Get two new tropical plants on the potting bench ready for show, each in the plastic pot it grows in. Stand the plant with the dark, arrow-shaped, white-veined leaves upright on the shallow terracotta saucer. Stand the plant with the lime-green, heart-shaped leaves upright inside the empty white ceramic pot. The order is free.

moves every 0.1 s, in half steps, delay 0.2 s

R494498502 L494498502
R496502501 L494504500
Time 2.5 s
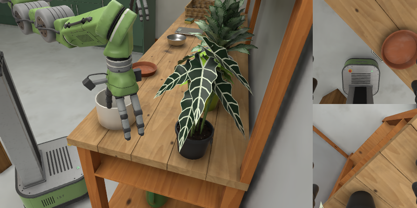C534 R475596383500600500454500589126t518426647i518574647m482574647r482426647e420548436 L472581594500600500546500411126t518574647i518426647m482426647r482574647e396535586

R496514501e504516499 L496516499e504516499
R497530503e502534499 L496532499e504532499
R495546504e502544499 L496546501e502544499
R496548501e502544499 L496548501e502548499
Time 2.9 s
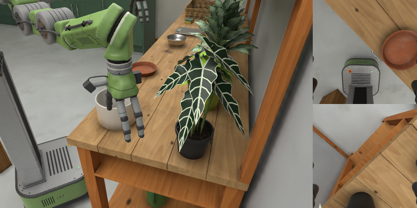C534 R475600383500600500454500589126t518426647i518574647m482574647r482426647e420552436 L471585593500600500546500411126t518574647i518426647m482426647r482574647e396539586

R496546501e502544499 L496546501e502546499
R496540501e502542499 L494542502e502544499
R495538504e502542499 L494540502e502542499
R495532504e502538499 L494534500e502536499
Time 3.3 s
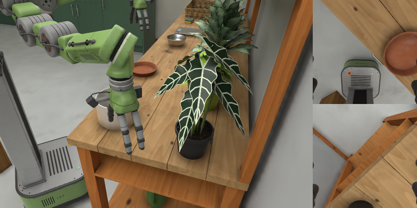C534 R475611383500600500454500589126t518426647i518574647m482574647r482426647e420562436 L472596594500600500546500411126t518574647i518426647m482426647r482574647e396549586

R496520501e504526499 L496520499e504524499
Re506510498 Le504510499
hold
L494498502
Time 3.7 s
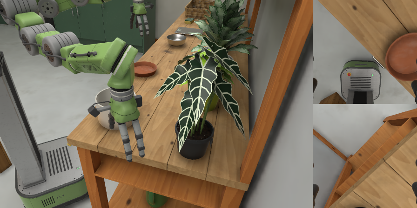C534 R475616383500600500454500589126t518426647i518574647m482574647r482426647e420569435 L472601593500600500546500411126t518574647i518426647m482426647r482574647e396555586

hold
hold
R487492494488496496500 L479500530
R480486484477494493500e491526510 L464500563e481524530
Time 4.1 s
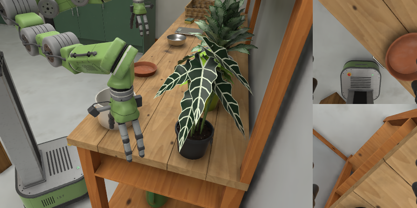C534 R475616383500600500454500589126t518426647i518574647m482574647r482426647e420568435 L471601594500600500546500411126t518574647i518426647m482426647r482574647e396555586

R473482482470494491500e475548527 L454500581
R470478481465492491500e472558529 L449498591
R472482480466490493500e475560527 L447500594e487500523
R476482479466490493500e491532511 L449498591e472500541
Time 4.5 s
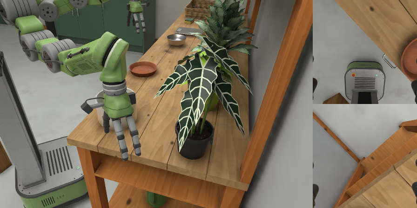C534 R470613378507598479450521584126t518426647i518574647m482574647r482426647e414579441 L463601610501600500546500411126t518574647i518426647m482426647r482574647e389559594

R478488480466490494500e488520515 L450500589e474506541
R476488481464490493500 L452500588
R476490485464490493500 L455502579
R478488486465490495500 L460500569
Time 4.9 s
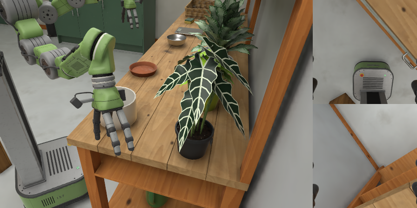C534 R466609372514589456445544571126t518426647i518574647m482574647r482426647e408589448 L453601630500600500546500411126t518574647i518426647m482426647r482574647e383560603

R480488486463490498500 L469498553
R480492486465490497500 L479498537
R483492487466490499500 L487498519
R483492487464490500500
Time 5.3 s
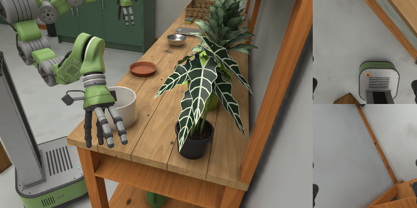C534 R462606369521573435442563552126t518426647i518574647m482574647r482426647e401600454 L446601642500600500546500411126t518574647i518426647m482426647r482574647e379560609

R484494491464490500500
R485494492464490500500
R485494494465490501500
R485496494465490503500
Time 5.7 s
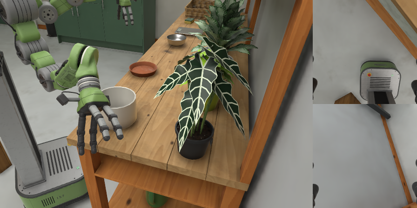C534 R460604366527554420439574529126t518426647i518574647m482574647r482426647e394610461 L446601642500600500546500411126t518574647i518426647m482426647r482574647e379560609

R488498496465490503500
R489498498465490503500
R489500498464490506500
R491500499464488506500
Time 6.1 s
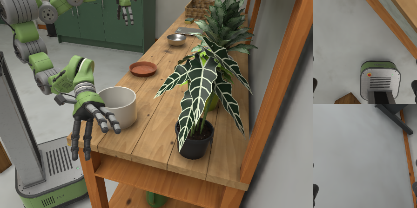C534 R458603364533533411436576504126t518426647i518574647m482574647r482426647e387617467 L446601642500600500546500411126t518574647i518426647m482426647r482574647e379560609

R494502500464488506500
R495504504465488508500
R496504506467488509500
R496506506468488511500
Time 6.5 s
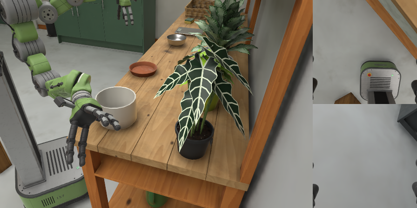C534 R457603364540511409432570479126t518426647i518574647m482574647r482426647e381623473 L446601642500600500546500411126t518574647i518426647m482426647r482574647e379560609

R498506507466488512500
R499508511467488513500
R502510512468486513500
R504510513471486514500e489522506
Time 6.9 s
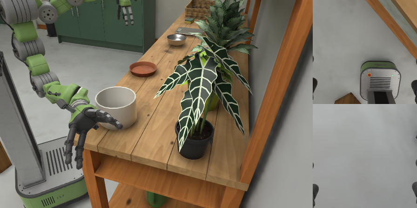C534 R457604366548492412429556457126t518426647i518574647m482574647r482426647e376626476 L446601642500600500546500411126t518574647i518426647m482426647r482574647e379560609

R505510515472486516500
R508510516472484518500
R510512518472482518500
R511514521474482517500
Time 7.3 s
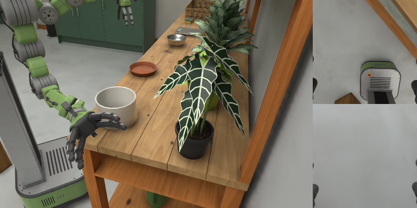C534 R460606370559481421429535439126t518426647i518574647m482574647r482426647e374628478 L446601642500600500546500411126t518574647i518426647m482426647r482574647e379560609

R514516523477480518500 L496500501
R519518525480478522500
R522522526482478523500
R526522527482476523500
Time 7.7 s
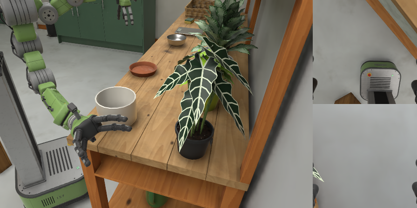C534 R464610375573478435436513424126t518426647i518574647m482574647r482426647e373621478 L446601642500600500546500411126t518574647i518426647m482426647r482574647e379560609

R526522527486474522500
R528524526490472520500
R530524528493470522500
R532522527494470521500
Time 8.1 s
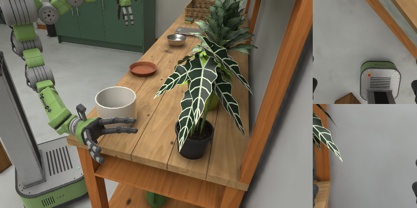C534 R471616382587485452451494413126t518426647i518574647m482574647r482426647e374617475 L446601642500600500546500411126t518574647i518426647m482426647r482574647e379560609

R534522526498468520500
R535524528500468519500
R536520526502468518500
R537520523505466515500
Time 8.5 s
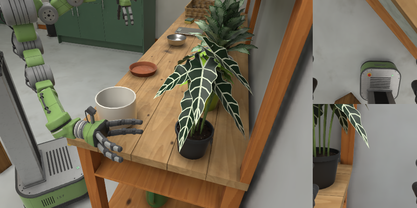C534 R479622388597497474474486404126t518426647i518574647m482574647r482426647e377613469 L446601642500600500546500411126t518574647i518426647m482426647r482574647e379560609

R537518521509466514500
R537518521510466511500
R539516521512466511500
R540514518511468509500
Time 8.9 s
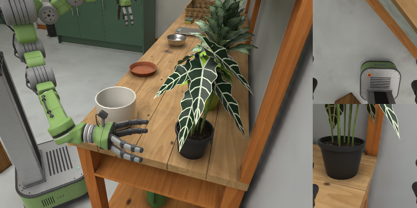C534 R488627394600508499500490400126t518426647i518574647m482574647r482426647e384608458 L446601642500600500546500411126t518574647i518426647m482426647r482574647e379560609

R539512516511474507500
R539510514510480505500
R536508513
R532504512
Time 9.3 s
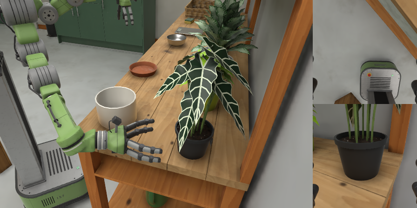C534 R497631398597512520521500402126t518426647i518574647m482574647r482426647e394603446 L446601642500600500546500411126t518574647i518426647m482426647r482574647e379560609

R518502509
hold
R496498501500500500500
hold
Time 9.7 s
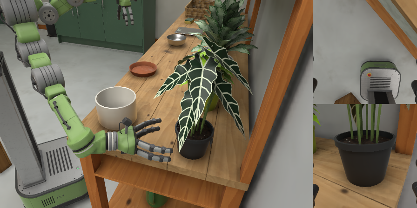C534 R502632400597512521522500402126t518426647i518574647m482574647r482426647e397602445 L446601642500600500546500411126t518574647i518426647m482426647r482574647e379560609

hold
hold
R496496501 L496498501
R496494501 L494498502
hold
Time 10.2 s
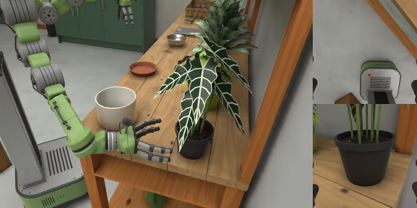C534 R502632400597512521522500402126t518426647i518574647m482574647r482426647e397602445 L446601642500600500546500411126t518574647i518426647m482426647r482574647e379560609

hold
R496498501
hold
R508502504
R530508507
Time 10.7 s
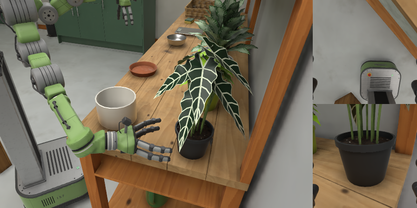C534 R502631400597512521522500402126t518426647i518574647m482574647r482426647e397602446 L446601642500600500546500411126t518574647i518426647m482426647r482574647e379560609

R548510511
R560508514
R562504515
R560500514
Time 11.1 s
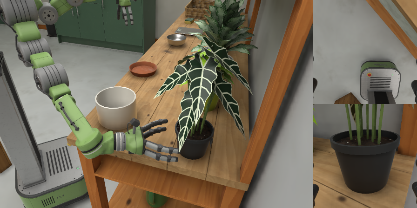C534 R512634402597512522522500402126t518426647i518574647m482574647r482426647e404599443 L446601642500600500546500411126t518574647i518426647m482426647r482574647e379560609

R551498512
R537496511
R522496507
hold
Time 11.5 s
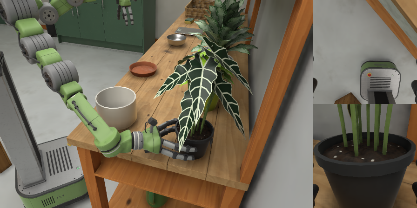C534 R524634404597512522522500402126t518426647i518574647m482574647r482426647e413594440 L446601642500600500546500411126t518574647i518426647m482426647r482574647e379560609

hold
hold
hold
Rt500505500i500495500m500495500r500505500
hold
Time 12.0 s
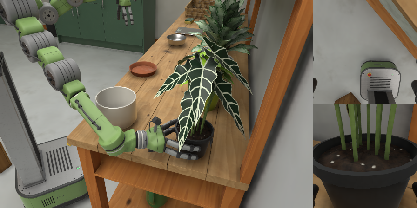C534 R525635405597512522522500402122t518431647i518569647m482569647r482431647e414594440 L446601642500600500546500411126t518574647i518426647m482426647r482574647e379560609

Rt500505500
Rt500503500i500496500m500496500r500504500
Rt500503500i500496500m500496500r500504500
Rt500503500i500496500m500496500r500504500
Rt500503500i500501500m500496500r500504500
Rt500499500m500496500r500504500
Rt500498500m500496500r500504500
Rm500496500r500504500
Rm500496500r500504500
Rm500501500r500504500
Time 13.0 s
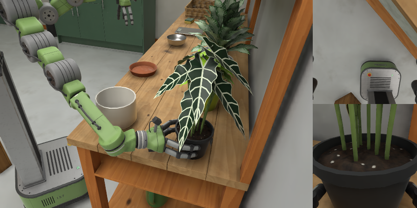C534 R525634405597512521522500402119t518432647i518568647m482560647r482441647e414594440 L446601642500600500546500411126t518574647i518426647m482426647r482574647e379560609

Rt500503500i500499500m500499500r500500499
Rt500513502i500484503m500484501r500515501
Rt500524502i500467503m500468500r500531500
Rt500531501i500456501m500457497r500542497
R494486502e494512508
R489470504500498500500t500529501e484520514
R474448511499492498500e472522518
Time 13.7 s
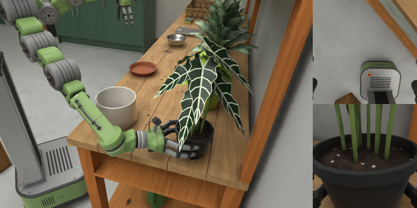C534 R525635405597512522522500402111t518437647i518565647m482558647r482444647e413595441 L446601642500600500546500411126t518574647i518426647m482426647r482574647e379560609

R454430520499486498500m500458497
R434424529499482498500
R425422534499480496500
R422428537501476496500
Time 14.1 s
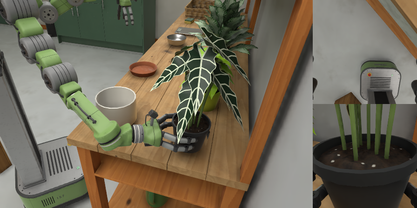C534 R518625408595513528528500404111t518437647i518564647m482558647r482444647e404601446 L446601642500600500546500411126t518574647i518426647m482426647r482574647e379560609

R423432541501472497500
R424436543501472497500
R422438545501470497500
R422440550501470497500
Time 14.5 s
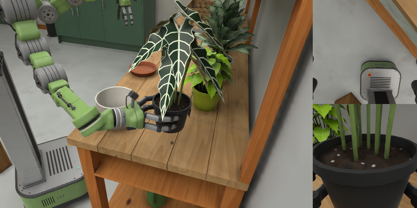C534 R501611416589513544544500410111t518437647i518564647m482558647r482444647e396603449 L446601642500600500546500411126t518574647i518426647m482426647r482574647e379560609

R423440554501468497500 L494498502
R428442560501466497500
R433444565501466497500
R440450571501464497500
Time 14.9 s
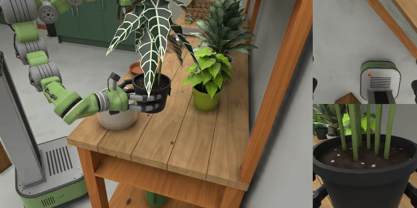C534 R485599428578513562562500422111t518437647i518564647m482558647r482444647e391602452 L446601642500600500546500411126t518574647i518426647m482426647r482574647e379560609

R449454579501460497500
R463460589501460497500
R478468596502462499500
R490478603502462499500
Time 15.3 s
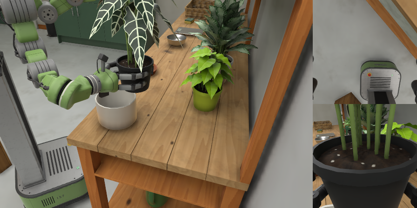C534 R472589444559513579580500440111t518437647i518564647m482558647r482444647e390599455 L446601642500600500546500411126t518574647i518426647m482426647r482574647e379560609

R499488604504464499500
R508496605504466499500
R514504605501468497500
R518510602501470497500
